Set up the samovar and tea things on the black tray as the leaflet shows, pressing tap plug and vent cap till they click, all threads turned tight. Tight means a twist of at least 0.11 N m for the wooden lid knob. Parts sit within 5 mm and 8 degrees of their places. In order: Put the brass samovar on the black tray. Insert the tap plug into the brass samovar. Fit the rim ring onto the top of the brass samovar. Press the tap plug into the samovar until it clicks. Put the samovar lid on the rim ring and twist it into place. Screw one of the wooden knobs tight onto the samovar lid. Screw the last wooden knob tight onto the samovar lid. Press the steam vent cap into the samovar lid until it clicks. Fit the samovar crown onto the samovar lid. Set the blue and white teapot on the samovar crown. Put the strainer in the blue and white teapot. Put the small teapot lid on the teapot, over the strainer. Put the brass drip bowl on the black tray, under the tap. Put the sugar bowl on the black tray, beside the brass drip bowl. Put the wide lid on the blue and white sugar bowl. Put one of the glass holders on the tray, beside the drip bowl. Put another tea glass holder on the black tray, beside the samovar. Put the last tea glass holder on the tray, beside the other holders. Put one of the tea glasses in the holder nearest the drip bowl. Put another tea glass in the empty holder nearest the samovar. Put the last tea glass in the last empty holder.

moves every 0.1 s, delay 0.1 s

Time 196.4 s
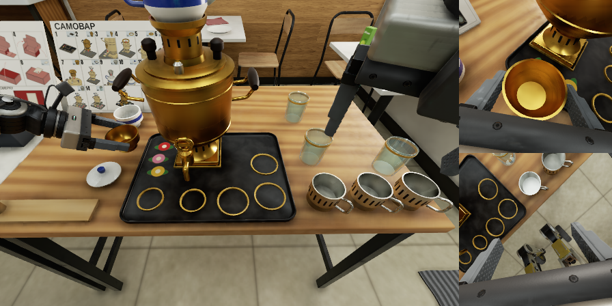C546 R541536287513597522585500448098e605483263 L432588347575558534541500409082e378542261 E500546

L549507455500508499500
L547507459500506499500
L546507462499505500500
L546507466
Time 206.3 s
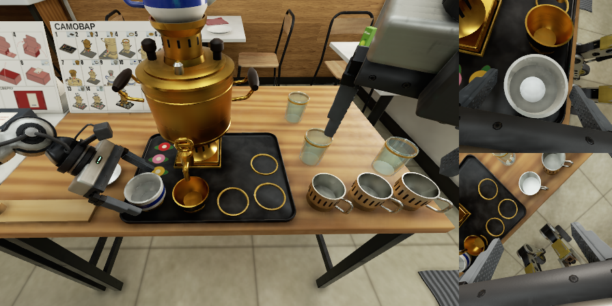C546 R541536287513597522585500448098e605483263 L451595313565576502503501400104e375538255 E500546

L470473513499499509460
L457480522499498515470
L446490529499498519500
L441499531499498520500
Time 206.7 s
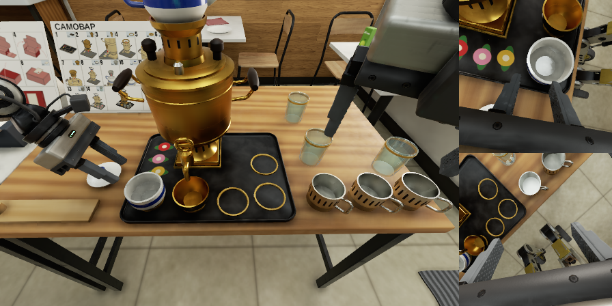C546 R541536287513597522585500448098e605483263 L435586320551586503504500400042e374534254 E500546

L443505530499499519500
L458511523499502516500e507497517
L474514514499504511500
L488510506500503506500
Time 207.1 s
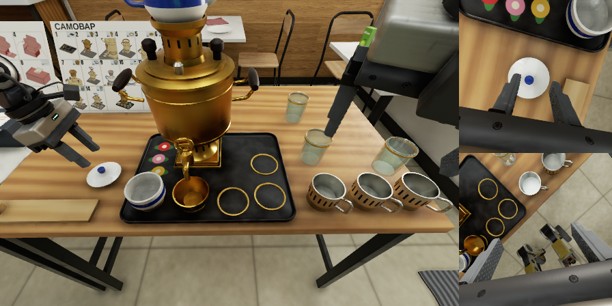C546 R541536287513597522585500448098e605483263 L415588330529596501504500400042e376533261 E500546

hold
hold
hold
L502511501
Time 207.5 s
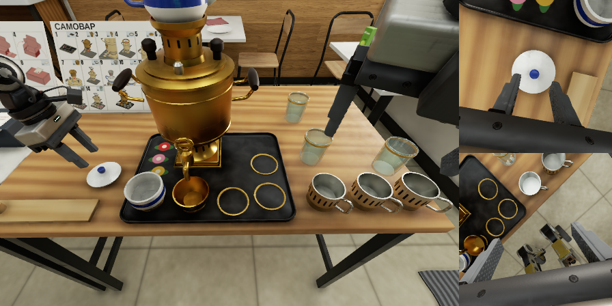C546 R541536287513597522585500448098e605483263 L413590331526597500502500400042e377533262 E500546

L503522501
L504526501
L504522500
L503517500
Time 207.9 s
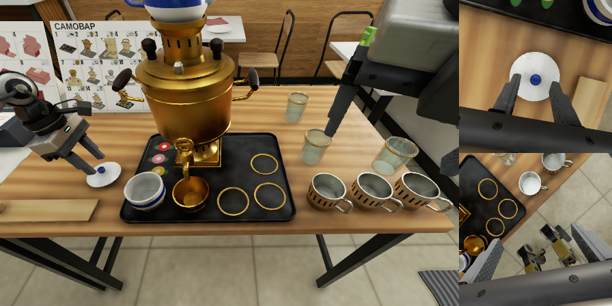C546 R541536287513597522585500448098e605483263 L414598332526597500502500400042e378535263 E500546

L502512500501500501460
L501506500500500501460
L501502500500500500472
hold
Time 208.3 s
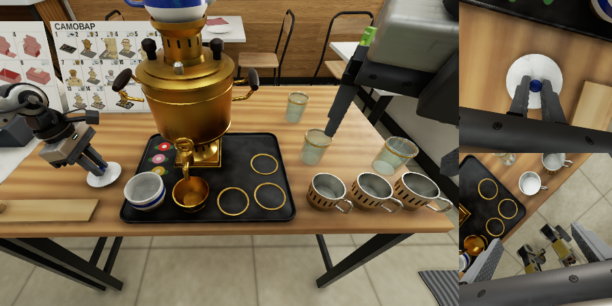C546 R541536287513597522585500448098e605483263 L415603332525597500502500400017e378536264 E500546

R501502501 L500498500
R504514507 L501487499500504500500
R508528515 L505473497500508500500
R513543523 L516461489500513500500
